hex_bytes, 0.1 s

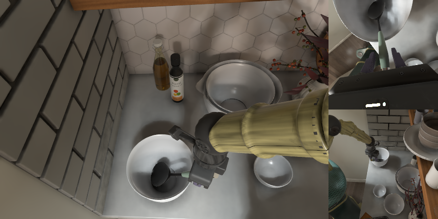R 48 579 204, -7 100 4, 39 -1 92, 46. Camera 778, -7 81 58, 100 8 0

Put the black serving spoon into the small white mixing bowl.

80380873481387580395D
